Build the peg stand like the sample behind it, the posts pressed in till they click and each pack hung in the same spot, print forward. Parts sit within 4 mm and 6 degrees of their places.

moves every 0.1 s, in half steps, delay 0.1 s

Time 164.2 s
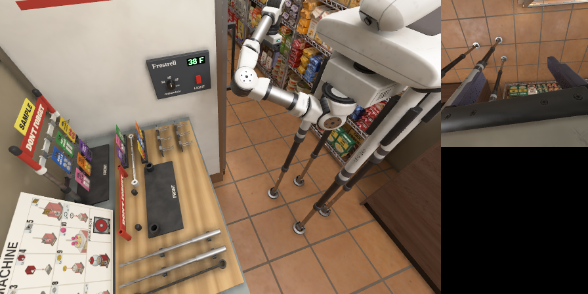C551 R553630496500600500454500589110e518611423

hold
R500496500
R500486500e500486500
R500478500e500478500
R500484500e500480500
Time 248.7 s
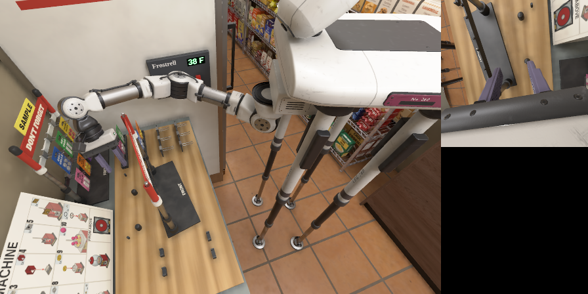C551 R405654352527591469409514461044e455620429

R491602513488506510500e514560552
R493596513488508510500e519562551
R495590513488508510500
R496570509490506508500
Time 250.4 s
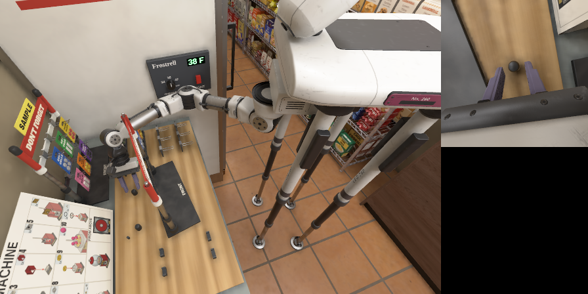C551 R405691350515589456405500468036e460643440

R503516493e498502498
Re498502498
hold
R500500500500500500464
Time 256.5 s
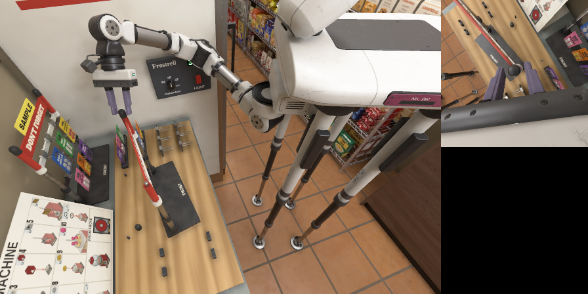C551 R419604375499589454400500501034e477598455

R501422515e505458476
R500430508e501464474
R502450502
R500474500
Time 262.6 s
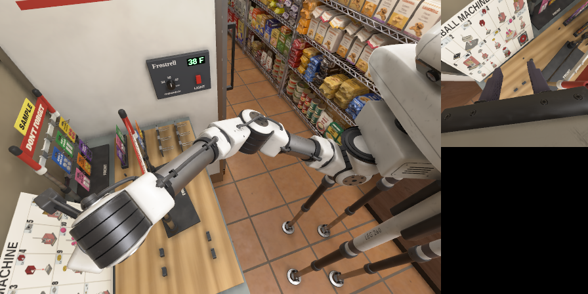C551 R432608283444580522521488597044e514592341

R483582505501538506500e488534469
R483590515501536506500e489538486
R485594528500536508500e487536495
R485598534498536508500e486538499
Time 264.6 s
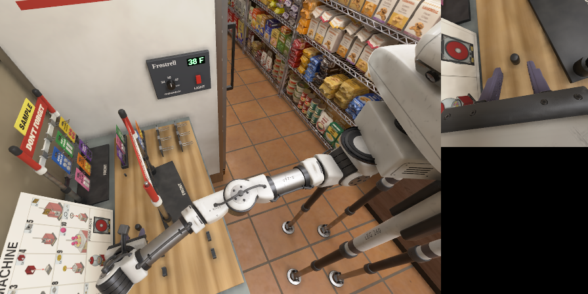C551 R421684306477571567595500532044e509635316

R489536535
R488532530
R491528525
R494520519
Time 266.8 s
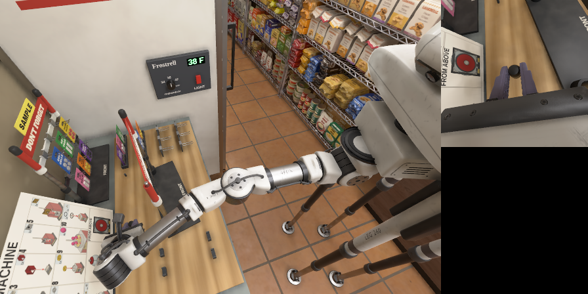C551 R418673311474568569590493542019e507627324

R494408491517472485500
R496406487517470485500
R500404488515468485500
R506406491513466486500
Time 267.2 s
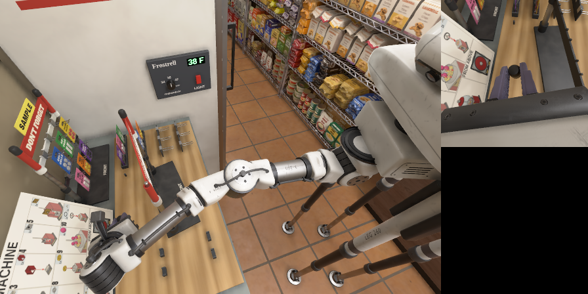C551 R417653309466563570578477559019e508616325

R512408492510466490500
R520410492508466491500e511432557
R526412493503464493500e516428564
R536418495499464494500e522432578
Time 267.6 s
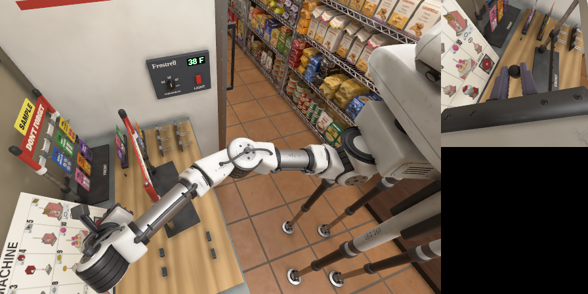C551 R420635307455561565561468573019e509606334

R542426496493464495500e525440584
R547434497489464496500e526454588
R551440498486464497500e521478592
R553444502484466499500e521490590
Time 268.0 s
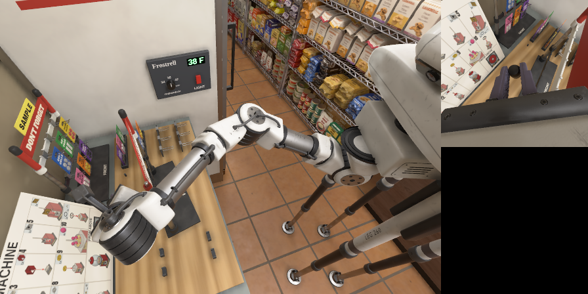C551 R429619306441565548537469587019e514593351

R552446506484468499500e520504585
R549450507482468501500e517520583
R544454513480468500500
R541460518480468498500
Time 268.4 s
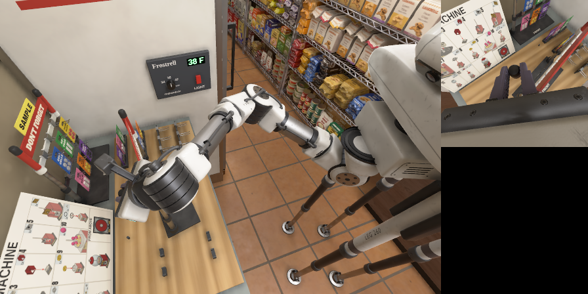C551 R442606307431569521511481598019e520594374

R539464520478470498500
R533472519480474500500
R525484517484480499500
R516504511490486500500
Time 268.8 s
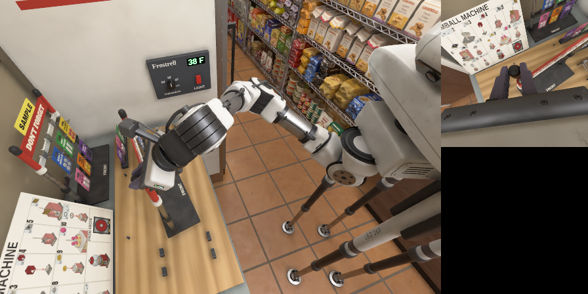C551 R450598311429570496490495599019e524600388

R509520506494492499500
R502518502
R500508502
R500502500
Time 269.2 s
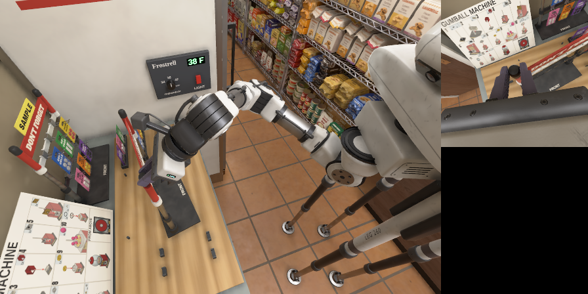C551 R451601313430570490484499599019e525604391

hold
hold
R498504500
R498510498
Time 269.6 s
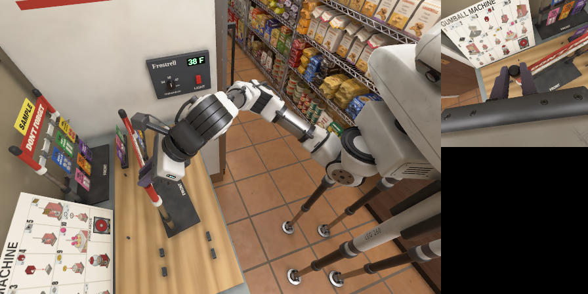C551 R451601313430570490485499599019e525604391

R498512498
R498512500
R500512500
R500512500
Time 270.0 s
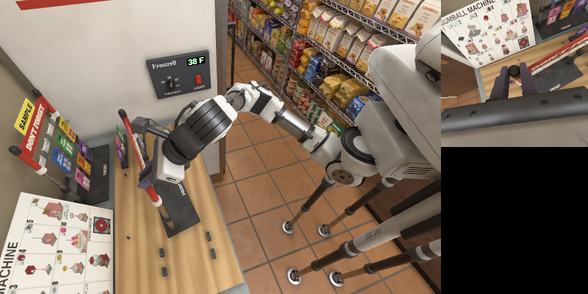C551 R451604312430570490485499599019e525605391

R498514500e503504507
R500512500e503504507
R500508500e502500502
hold
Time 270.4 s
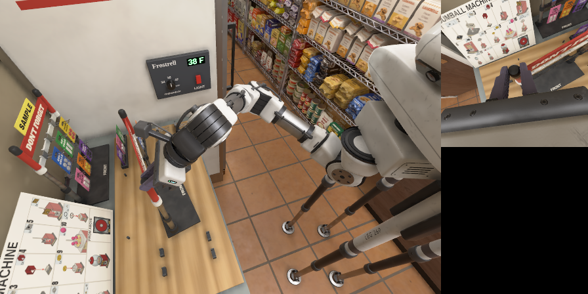C551 R451606312430570490485499599019e525606392

hold
R500500500498500500514
hold
hold
hold
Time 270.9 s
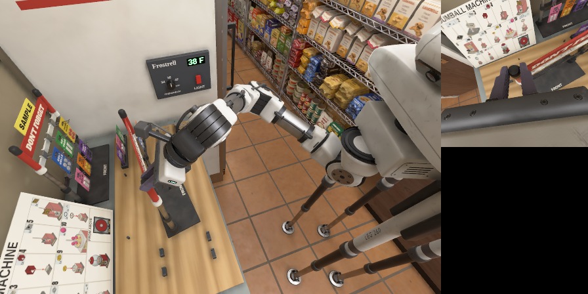C551 R451606312430570489485500599019e525606392

hold
hold
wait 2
R512482502
R522462504
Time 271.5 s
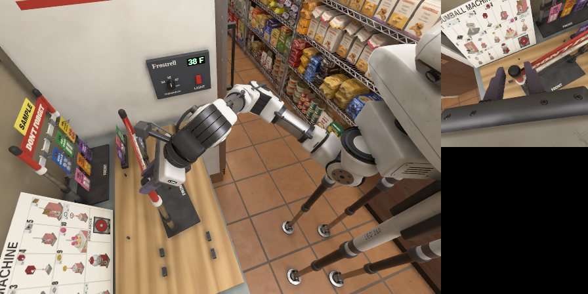C551 R451606312430571489485500599033e525606392

R526438505
R522428504
R514434501e509460485
R504450499
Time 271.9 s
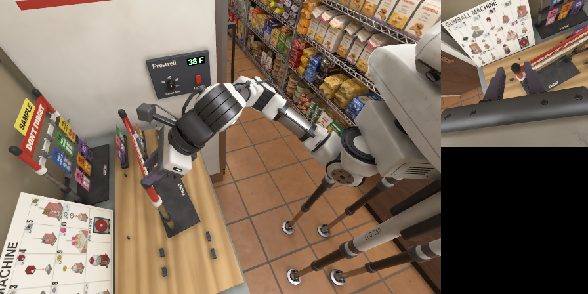C551 R456595313430570489485500599033e526601391

R500474500
R498492500
hold
R500500500
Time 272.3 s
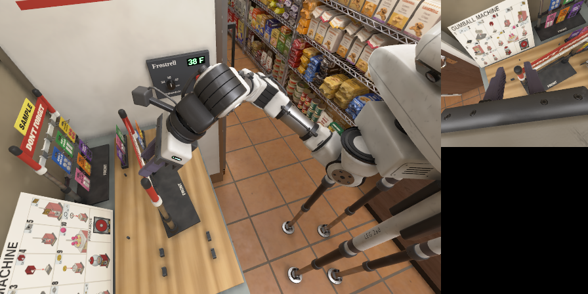C551 R456588313430571489485500599033e527596389

hold
B502496500
B504490500
B506483500
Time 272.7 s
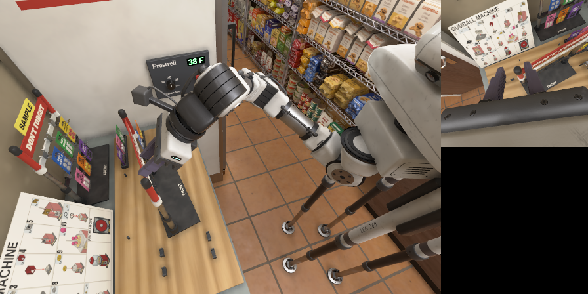C551 R456588314430570489485500599033e526596391

B509477500
B511472500
B513467501
B514463501
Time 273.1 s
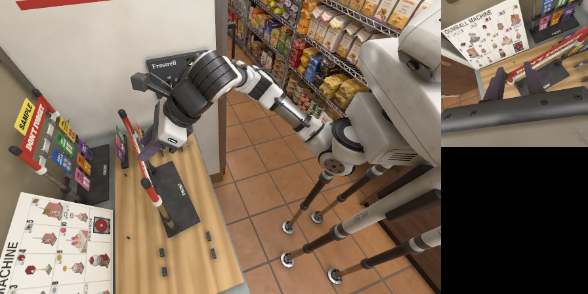C551 R453588325430570489485500599033e524596399

B515461500
B516460500
B516459500
B516460501
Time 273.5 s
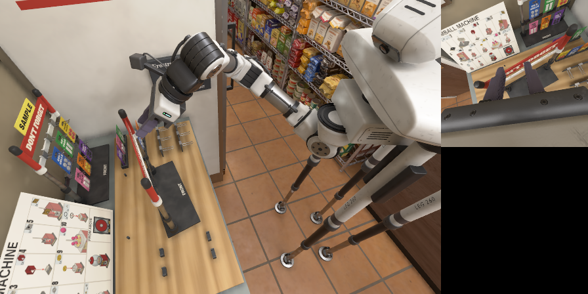C551 R447588342430570489485500599033e519596415

B515462501
B513466500
B511470500
B509475500
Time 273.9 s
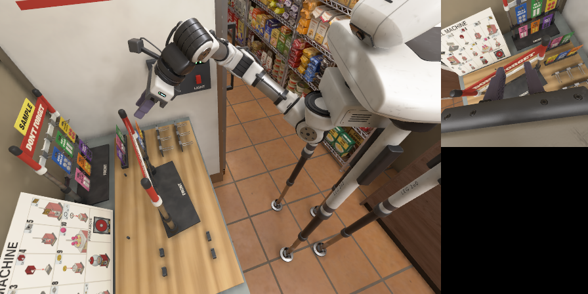C551 R442588358430570489484500599033e513596432

B508481500
B505488500
B502494500
hold
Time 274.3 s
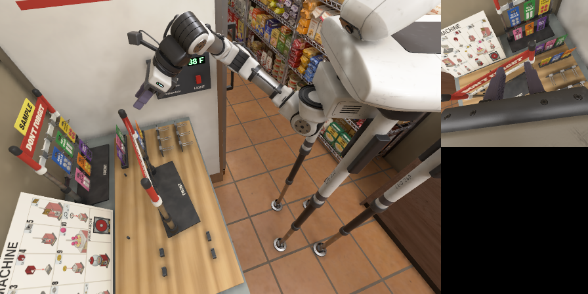C551 R439588366430571489484500599033e510596441

hold
hold
hold
hold
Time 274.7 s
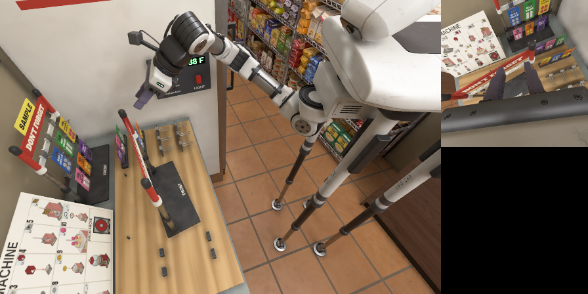C551 R440588365430570489484500599033e510596441

hold
hold
R504522511500498498506
R510546524
R513570537501496496500
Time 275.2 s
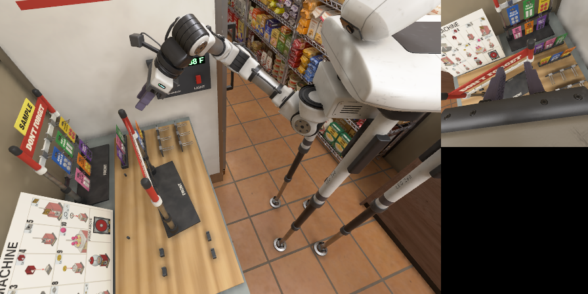C551 R440591367430571489484500599033e510598442

R517586546501496494500e519560557
R519596551501496494500e527564560
R521598551501494494500e531570559
R520598553503494493500e534572556
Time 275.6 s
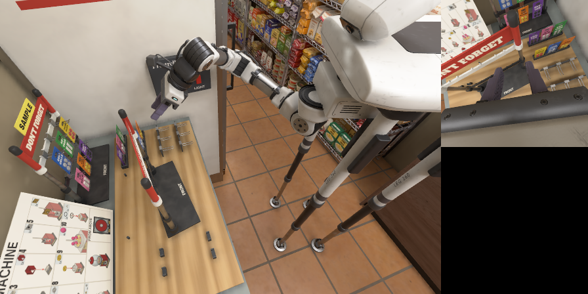C551 R444610377433573487481499598039e514610454

R520598553502494492500e539570550
R521600551501496494500e544572547
R521598551501496494500
R521598551501494494500
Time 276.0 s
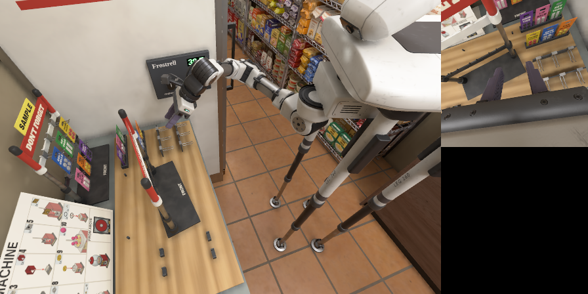C551 R449633389437577485476499597039e526630468

R520600553503494493500e558572538
R520598553503494493500e561564532
R520598553501496494500e564564527
R520598553501496494500e565566521
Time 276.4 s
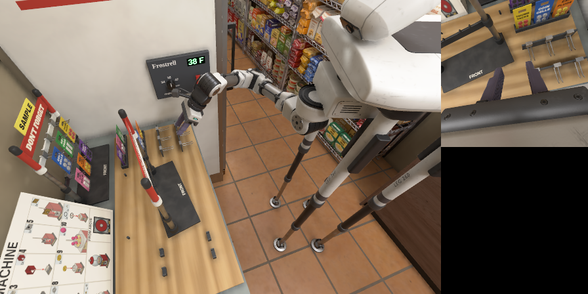C551 R453655401441579484472499596039e539645475

R521598551501494494500e566564515
R521594551501494494500e567558511
R519588549503496494500e562550508
R515572538503496494500e548538503
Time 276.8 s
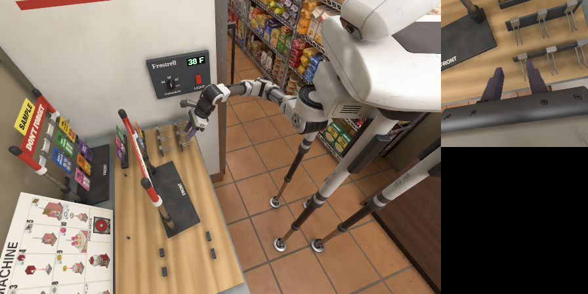C551 R458675411445582483469499595039e553658477

R511552527e533526500
R506526513
R501508504500500498500
hold
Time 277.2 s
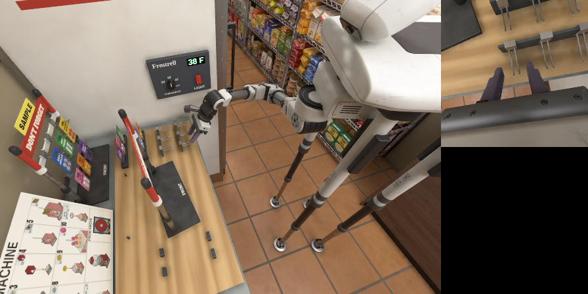C551 R459682415447583483467499595039e558662478

hold
R491516496500500500488
R481532492
R475538491
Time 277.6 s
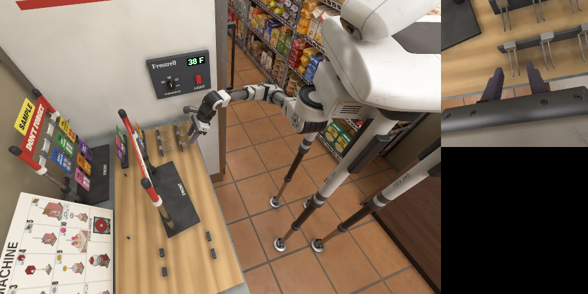C551 R457685414447583483467499594039e556664477

R477534491
R483528493
R487524495
R492514498
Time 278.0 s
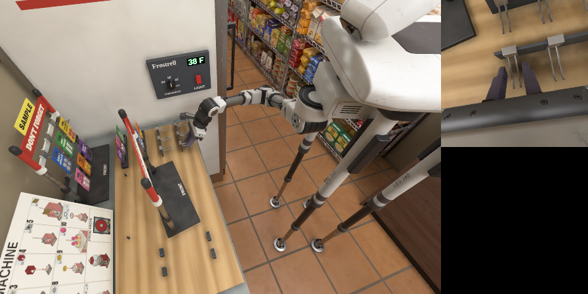C551 R453691413447583482467499594027e554667475

R496504499
hold
R500500500500500500472
hold
hold
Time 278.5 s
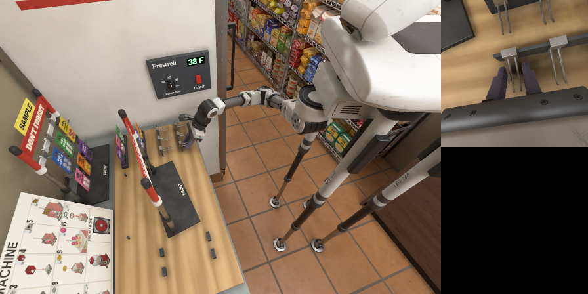C551 R452692412447583482467499594027e553667474

hold
hold
hold
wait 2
R500480500
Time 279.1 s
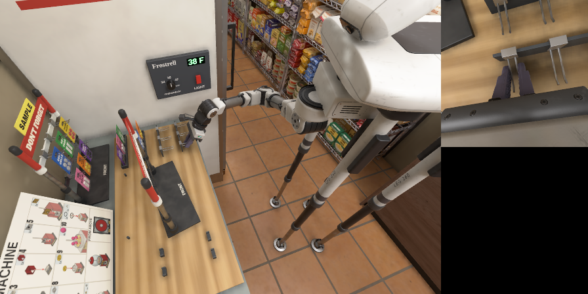C551 R452692412447583482467499594014e554667474

R500458500e491474506
R502444492e482466507
R502442480e476466506
R504450458500498500500e464472497
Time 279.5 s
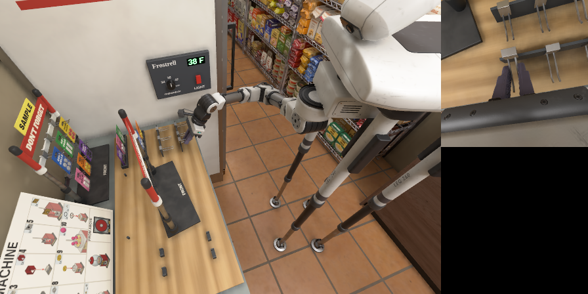C551 R453682411447583483467499594014e550661475

R508462436500496500500e455476489
R510470416500494500500e444478483
R513472405500494500500e434476475
R514472399500494498500e427478467
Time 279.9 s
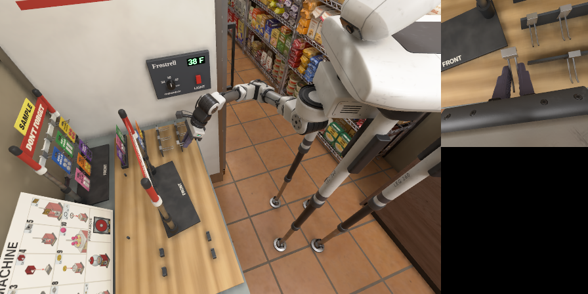C551 R455674394448583481464499593014e538656472

R514472399500494498500e424474461
R511472400500494500500e425472457
R511472400500494500500e426474451
R513472401500494500500e427470445
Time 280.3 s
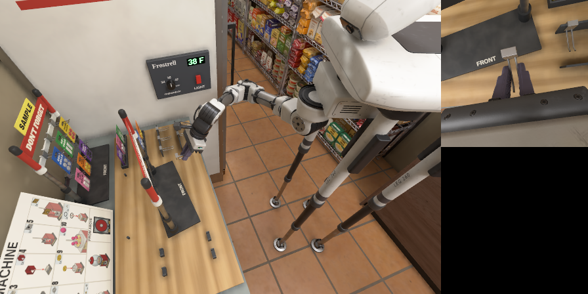C551 R457669375449584479461499592014e526651465

R514472399498492500500e430466439
R513472401500492498500
R513472401500494498500
R511474404500494500500
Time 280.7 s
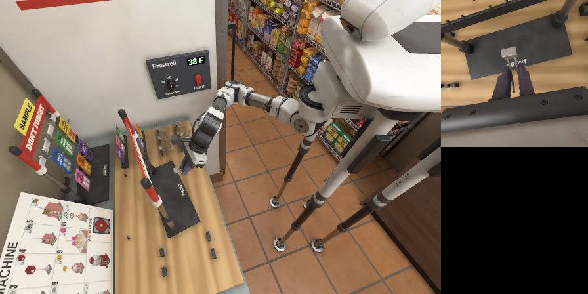C551 R460662351452584477456499590014e507643448

R506478409500494500500
R488490424e460478433
R471500439498498500500e472486448
R463508458e483496464
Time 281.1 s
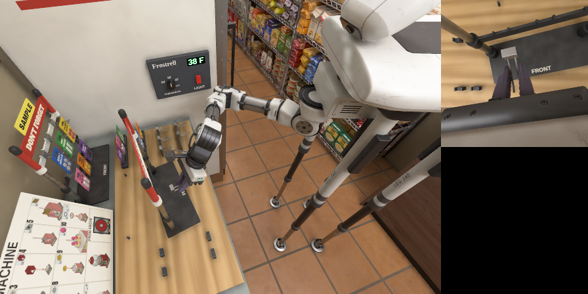C551 R458660334453585476453499588014e497638434

R466512475
R480508490
hold
hold
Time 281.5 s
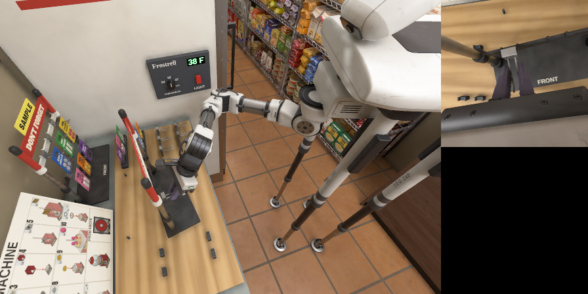C551 R453662331453584475453500588014e496639431

R500498500
hold
R496502497
R493506495
R491506494
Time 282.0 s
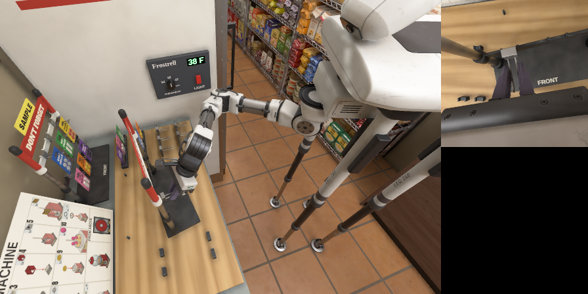C551 R453662331453584475453500588014e496639431

R491506494502500500500
R493506495
R493506497
R493506497
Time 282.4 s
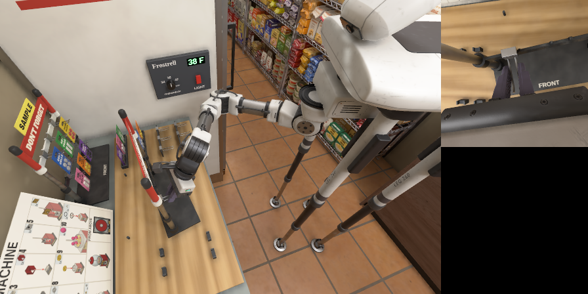C551 R451663329453585475453499588014e495639429

R494508497
R496510497500498500500
R500510500
R500510502
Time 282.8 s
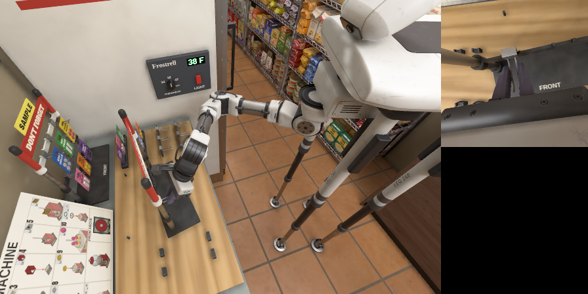C551 R450665329453585475452499588014e495641428

R500512500
R502512500
R504512501
hold
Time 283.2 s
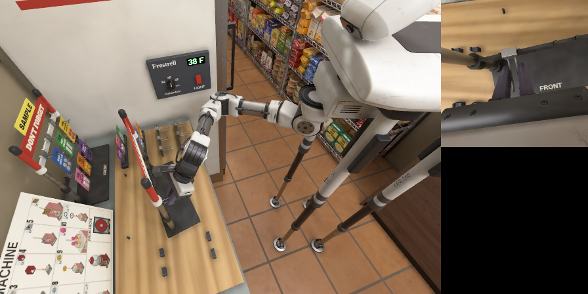C551 R450667329453585475452499588014e496642429

hold
hold
R500500500500500500513
hold
hold
